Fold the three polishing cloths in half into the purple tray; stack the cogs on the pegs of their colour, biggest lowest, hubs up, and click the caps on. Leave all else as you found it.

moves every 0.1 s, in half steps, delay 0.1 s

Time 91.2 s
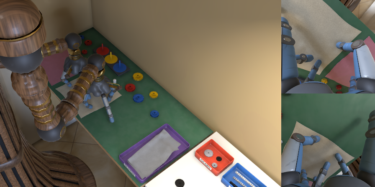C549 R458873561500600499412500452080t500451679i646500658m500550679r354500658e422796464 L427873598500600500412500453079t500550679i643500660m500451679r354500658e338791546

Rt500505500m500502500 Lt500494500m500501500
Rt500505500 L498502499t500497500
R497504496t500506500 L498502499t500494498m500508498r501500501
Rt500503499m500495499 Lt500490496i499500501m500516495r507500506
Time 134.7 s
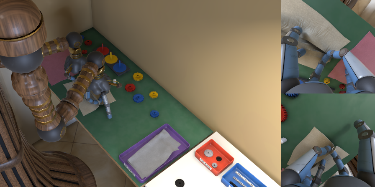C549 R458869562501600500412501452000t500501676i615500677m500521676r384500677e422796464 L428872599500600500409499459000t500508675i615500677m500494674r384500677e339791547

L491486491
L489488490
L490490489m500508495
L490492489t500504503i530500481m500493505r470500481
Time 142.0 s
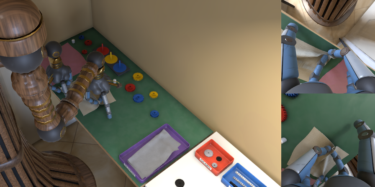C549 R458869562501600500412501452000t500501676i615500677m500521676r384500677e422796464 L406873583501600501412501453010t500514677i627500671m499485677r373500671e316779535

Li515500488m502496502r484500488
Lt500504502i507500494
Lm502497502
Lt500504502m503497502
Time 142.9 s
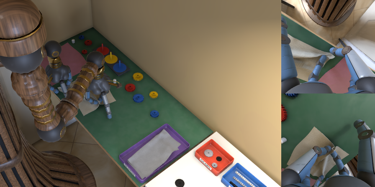C549 R458869562501600500412501452000t500501676i615500677m500521676r384500677e422796464 L405872583500600500412500452026t500523680i646500657m501478680r354500657e316779535

L514480509m499490499
L517486510m498497499
L521492512t500501500
L522496515
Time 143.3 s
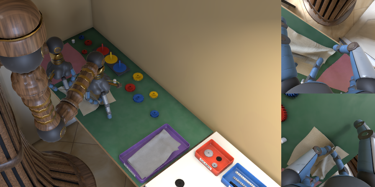C549 R458869561501600500412501452000t500501676i615500677m500521676r384500677e422796464 L408868585500600500412500453054t500537679i646500657m501463679r354500657e318780536

L520498514499498502500
L523498513
L523500513
L523500513499498502500
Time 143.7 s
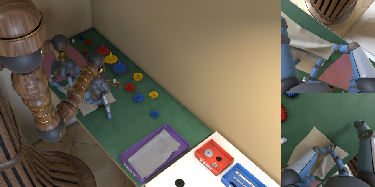C549 R458869562501600500412501452000t500501676i615500677m500521676r384500677e422796464 L414867588499600500412499452054t500537679i646500657m500463679r354500657e324784539

L520498514
L522498515
L521500512
L523500513500498500500
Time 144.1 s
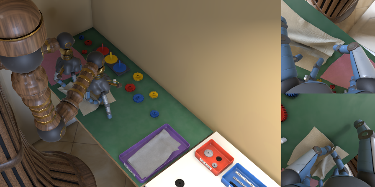C549 R458869562501600500412501452000t500501676i615500677m500521676r384500677e422796464 L419867592498600499413498451054t500537679i646500657m500463679r354500657e330787542

L520502514
L518506513
L514512509499500502500
L511516505
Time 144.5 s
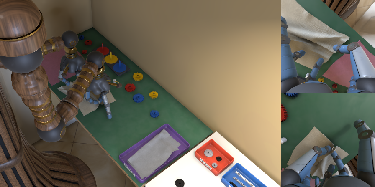C549 R458869562501600500412501452000t500501676i615500677m500521676r384500677e422796464 L423868595498600499413498450054t500537679i646500657m500463679r354500657e335789544

L506518501
L503514499
L501510498
hold
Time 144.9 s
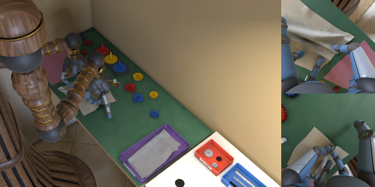C549 R458869562501600500412501452000t500501676i615500677m500521676r384500677e422796464 L425872596497600498413496450054t500537679i646500657m500463679r354500657e338791545

L497502496
hold
Lm501499501
Lm501498501
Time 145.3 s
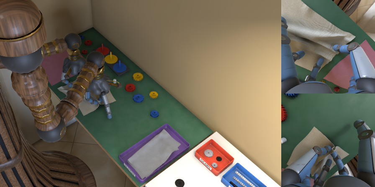C549 R458869561501600500412501452000t500501676i615500677m500521676r384500677e422796464 L425873596498600499413497450053t500537679i646500657m500464678r354500657e337790545

hold
Lm501498502
hold
hold
hold
L497504496m501497502
hold
hold
hold
Lm501496502
hold
hold
hold
Lm502495502
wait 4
Lm502495501
hold
Lm502494502
L499504497
hold
hold
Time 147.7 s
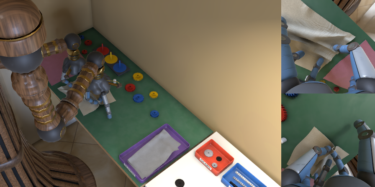C549 R458869561501600500412501452000t500501676i615500677m500521676r384500677e422796464 L425873596498600499413498450053t500537679i646500657m500464678r354500657e337790545

hold
hold
hold
hold
Lm502494503
hold
hold
hold
Lm502493504
hold
hold
hold
Lm502492503
hold
hold
Lm502491503
hold
hold
hold
hold
Lm502491503
hold
Lm502490503
hold
hold
Lm502490503
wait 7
L499506497t500497500m501498502
L499508497t500495500m500503501
Lt500495500m500503501
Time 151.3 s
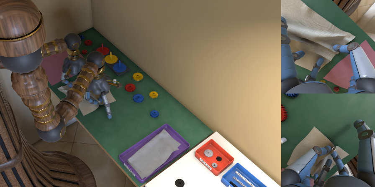C549 R458869561501600500412501452000t500501676i615500677m500521676r384500677e422796464 L425873596498600499413498450053t500536679i646500657m500464678r354500657e337790545

L495510496499500502500t500495500m500503501
Lt500494500m500498501
Lt500497499i499500501m500502500r501500501
Lt500492496i495500504m500511496r505500504
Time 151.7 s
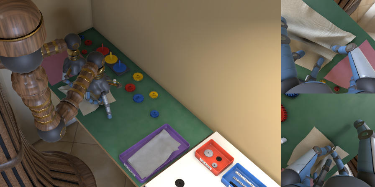C549 R458869561501600500412501452000t500501676i615500677m500521676r384500677e422796464 L425873596498600499413498450047t500532680i646500657m500465679r354500657e337790545

Lt500488494i493500506m501518493r507500506
Lt500489495i492500506m501519493r508500506
Lt500494497i492500506m501513495r508500506
Lt500497499i492500506m500506498r508500506
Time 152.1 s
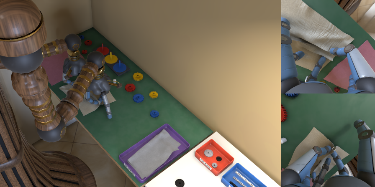C549 R458869562501600500412501452000t500501676i615500677m500521676r384500677e422796464 L425874596498600499413497450022t500521674i640500662m500479673r360500662e337790545

Lt500497499i492500505m500503499r508500505
L500500500i492500505r508500505
Li492500505m500502500r508500505
Lt500498500i492500505m500502500r508500505
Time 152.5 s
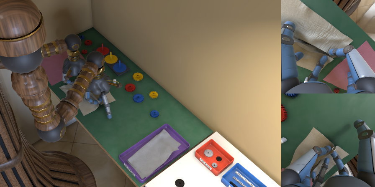C549 R458869561501600500412501452000t500501676i615500677m500521676r384500677e422796464 L425874596497600498413497450013t500517673i630500669m500485671r370500669e338791545

Li492500504r509500505
Lt500497500i491500504m500502500r509500504
Li493500504m500502500r507500503
Lt500497500m500502500
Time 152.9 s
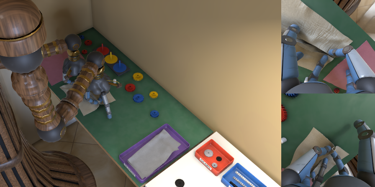C549 R458869562501600500412501452000t500501676i615500677m500521676r384500677e422796464 L425874596497600498413497450009t500516673i620500674m500487671r380500675e338791545

Lt500497500m500503500
Lm500503499
Lt500498499m500503499
Lt500497499m500503499
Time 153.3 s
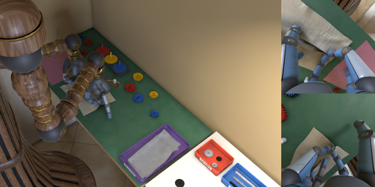C549 R458869562501600500412501452000t500501676i615500677m500521676r384500677e422796464 L425874596498600498413497450003t500512673i619500676m500489671r382500675e338791545

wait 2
Lm500502500
Lt500498500
Lm500503500
Lt500497500m500503499
Lt500497499m500504498
Lt500496499
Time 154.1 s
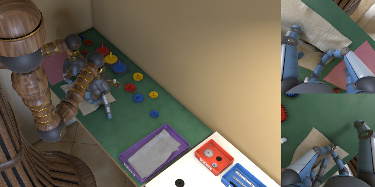C549 R458869561501600500412501452000t500501676i615500677m500521676r384500677e422796464 L425874596498600498413497450000t500509674i619500676m500493672r382500676e338791545

hold
Lm500504498
hold
Lm500505498
Lt500496498
hold
hold
Lm500505497
Lt500496498
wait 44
R499494497 L501500498t500497498i500500499m500503498r499500500
R499488497 L499496497t500506501i511500494m500494502r489500494
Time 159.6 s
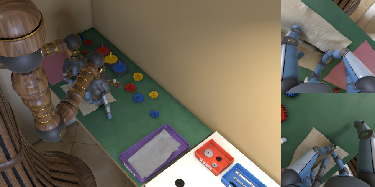C549 R458869561501600500412501452000t500502676i615500677m500521676r384500677e422796464 L425874596497600498413497450000t500508674i618500676m500493672r383500676e338791545

R499484497 L499490497t500514503i521500487m500482506r480500488
R498482499 L499486497t500514502i521500487m500478506r474500483
R498480499 L498484499t500516503i516500489
R499480497 L498486499i511500491r490500492
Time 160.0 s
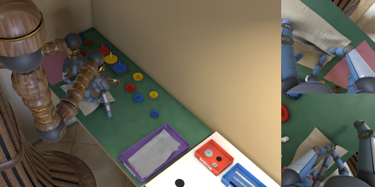C549 R458865562501600500412501452000t500502676i615500677m500521676r384500677e422796463 L425872596498600499413497450026t500522677i638500664m500476678r360500662e337790545

R499480497 L498488499501502498500i506500495
R501480498 L498488499
R501480498 L498486499501502498500i503500497r497500497
R499480497 L498486499i501500499
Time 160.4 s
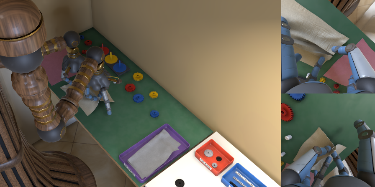C549 R458861561501600500412501452000t500502676i615500677m500521676r384500677e422796464 L425869597498600499413498451040t500530679i645500658m500470679r357500660e337790545

R498480499 L497488496501502498500i501500499
R499480497 L497488496i502500498
R499480497 L498488499503502499500
R501480498 L498488499503504499500
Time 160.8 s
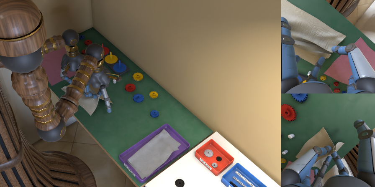C549 R458856561501600500412501452000t500502676i615500677m500521676r384500677e422796464 L425866597500600500412499452040t500530679i644500659m500470679r356500660e335790545

R501482498 L498488499
R499484497 L498490499i503500497
R498488499 L498492499
R498492499 L498494499500502500500
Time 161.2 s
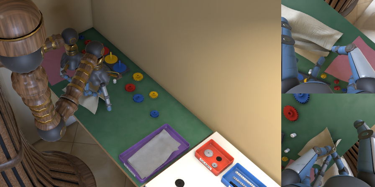C549 R458853561501600500412501452000t500502676i615500677m500521676r384500677e422796464 L424864597500600500411500454040t500530679i644500660m500470679r356500660e335789544

hold
R499498497
R499498497
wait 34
R500504496 L496498494500498500500t500496500i502500498m500504500r498500498
R500508496 L493500488499498502500t500491500m500510500
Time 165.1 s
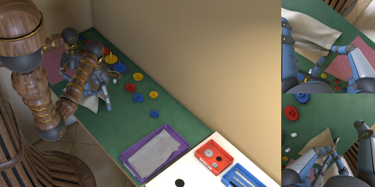C549 R458852562501600500412501452000t500502676i615500677m500521676r384500677e422796465 L424864597500600500411500454040t500530679i644500660m500470679r356500660e334789545

R499514493 L488502483497498505500t500498499m500503499
R499518493 L484504479497498507500t500494497i500500499m500510495r500500499
R500518491 L484504479497498507500t500497500i503500497m500504500r497500497
R500518491 L484502479497498505500t500498502i504500496m500501502
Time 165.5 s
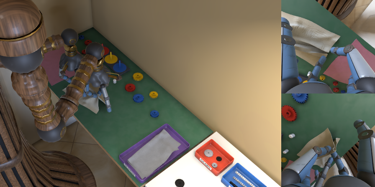C549 R458855561501600500412501452000t500502676i615500677m500521676r384500677e422796464 L422864594497600498412496453027t500524677i642500661m500477677r358500661e334789544

R500520491 L484502479496496505500t500499502m500500503
R501518494 L484504479495496506500t500499499m500503499
R501518494 L484504479497498507500t500493496i502500498m500511494r499500499
R499518493 L485504480497498507500t500499500i503500497m499500500r497500497
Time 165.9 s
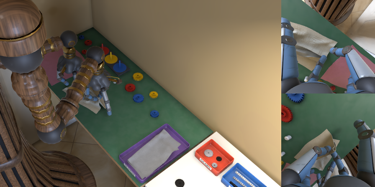C549 R458860559501600499412501452000t500502676i615500677m500521676r384500677e423796462 L418865590492600495413491451021t500521679i641500662m500480679r358500661e333788543

R500520491 L486508482497498505500i503500497m500497502
R500520491 L487512485i507500494r497500497
R501520494 L490516489
R501518494 L492516489i508500493r497500497
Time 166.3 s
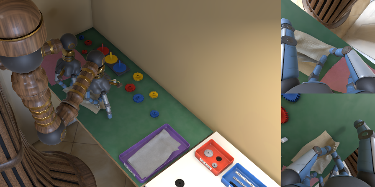C549 R459865558501600499412501452000t500502676i615500677m500521676r384500677e423796460 L415867586489599494414487450019t500520678i640500663m500481679r360500663e331788542

R500514496 L495512491i503500497r493500494
R499508497 L496508494
R499504497 Lr492500493
Lr497500497
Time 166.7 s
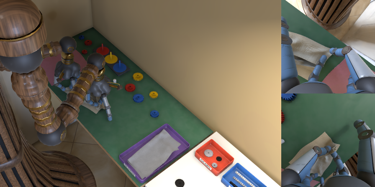C549 R459868558501600500412501452000t500502676i615500677m500521676r384500677e423796460 L414871584489599494414487450020t500520679i646500658m500481679r357500660e330787542

hold
R499498497
hold
L499500497
L499502497
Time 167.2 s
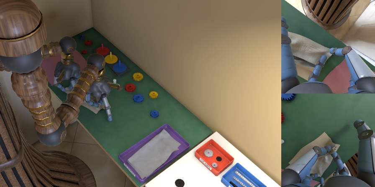C549 R459868557501600500412501452000t500502676i615500677m500521676r384500677e423796460 L414871584489599493414487450020t500520679i646500657m500481679r354500658e330787542

hold
L498500499
L498500499
L499502497
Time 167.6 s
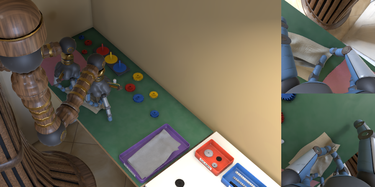C549 R459868557501600500412501452000t500502676i615500677m500521676r384500677e423796460 L414871584489599494414487450020t500520679i646500657m500481679r354500658e330787542

L499502497
hold
L498500499
L498502499
hold
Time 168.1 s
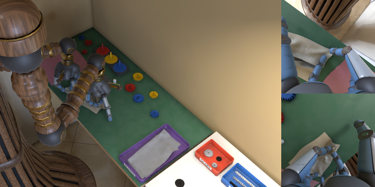C549 R459868557501600500412501452000t500502676i615500677m500521676r384500677e423796460 L414872584489599494414487450020t500520679i646500657m500481679r354500658e330787542

L499500497
hold
L499502497
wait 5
Lm500498501
L497500496
L492500494
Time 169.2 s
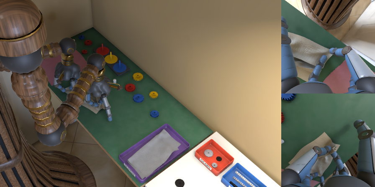C549 R459868557501600500412501452000t500502676i615500677m500521676r384500677e423796460 L414872584489599494414487450019t500520679i646500657m500481678r354500658e330787542

L489502490
L487502489499500502500
L484502488
L484502488m501501500
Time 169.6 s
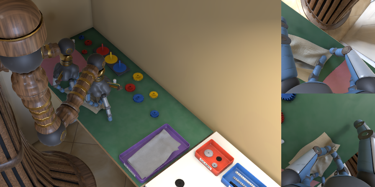C549 R459868557501600500412501452000t500502676i615500677m500521676r384500677e423796460 L412872583489599494414487450022t500520679i646500657m499478679r354500658e329787541

L485502489m501502500
L485502489
L485502489m502503499
L487502489
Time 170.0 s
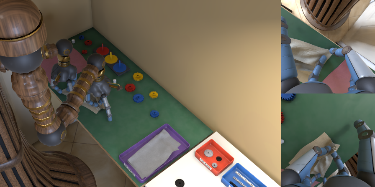C549 R459868557501600500412501452000t500502676i615500677m500521676r384500677e423796460 L410872581489599494414487450022t500520679i646500657m500479680r354500658e326785540

L487500489
L487500489
L487500489
L489500490m499500500
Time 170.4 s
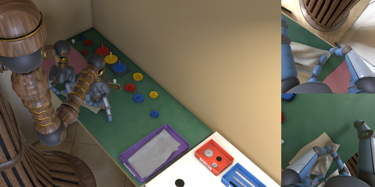C549 R459868557501600500412501452000t500502676i615500677m500521676r384500677e423796460 L407872579488599493414487450020t500520679i646500657m501481679r354500658e324784538

L489500490
L486500491
L486500491m499500500
L487502489
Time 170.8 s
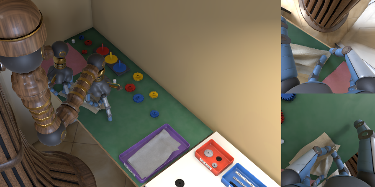C549 R459868557501600500412501452000t500502676i615500677m500521676r384500677e423796460 L405872578488599493414487450020t500520679i646500657m501480679r354500658e322783537

L487502489
L487500489
L487500489
Lm500502499
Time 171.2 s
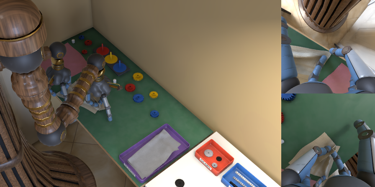C549 R459868557501600500412501452000t500502676i615500677m500521676r384500677e423796460 L403872576488599493414487450021t500520679i646500657m500479679r354500658e320781536

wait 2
Lm500501500
hold
Lm500499500
hold
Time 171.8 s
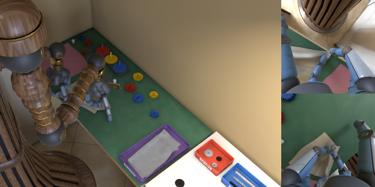C549 R459868557501600500412501452000t500502676i615500677m500521676r384500677e423796460 L402872576488599493414486450020t500520679i646500657m500481678r354500658e319781536

hold
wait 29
L498492499t500505500m500494500
L500486500t500511500m500489500
L505480503501500498500t500515500m500484501
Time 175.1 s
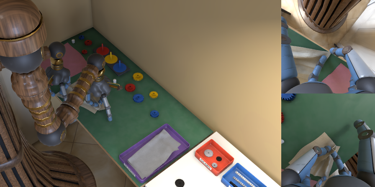C549 R459868557501600500412501452000t500502676i615500677m500521676r384500677e423796460 L402871576488599493414486450025t500523679i646500657m500478678r354500658e319781536

L509476504502500496500t500512500
L513478506503500495500
L515482510503500493500
L521488512503500493500
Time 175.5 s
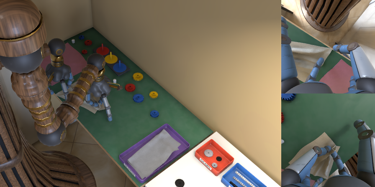C549 R459868557501600500412501452000t500502676i615500677m500521676r384500677e423796460 L405867577491599495414490450053t500537679i646500657m500464679r354500658e319781536

L523494513
L523498513504500497500
L523500513504500495500
L524500514503500495500
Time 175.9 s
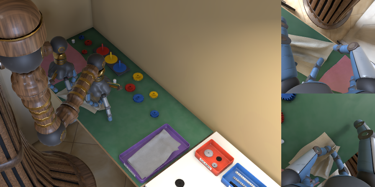C549 R459868557501600500412501452000t500502676i615500677m500521676r384500677e423796460 L410866581495600497414494450054t500537679i646500657m500464679r354500658e321782537

L524498514503500495500
L523498513503500495500
L523500513503502495500
L523500513
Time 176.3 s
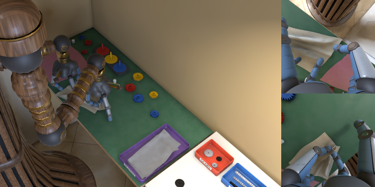C549 R459868557501600500412501452000t500502676i615500677m500521676r384500677e423796460 L416866584499600498413498450054t500537679i646500657m500463679r354500658e324784538

L523498513504500497500
L524498514504500495500
L523500513503500495500
L523500513503500495500
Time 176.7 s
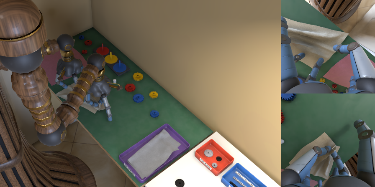C549 R459868557501600500412501452000t500502676i615500677m500521676r384500677e423796460 L421866588501600501413501451054t500537679i646500657m500463679r354500658e328786540

L523502513503500495500
L521506512502502496500
L518512509
L513514506501500498500
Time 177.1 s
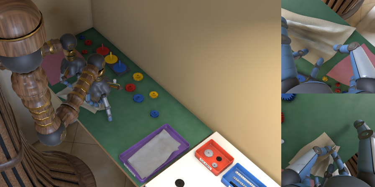C549 R459868557501600500412501452000t500502676i615500677m500521676r384500677e423796460 L426867591504600502413504451054t500537679i646500657m500463679r354500658e331788542

L507516503
L502514501
L498510499
hold
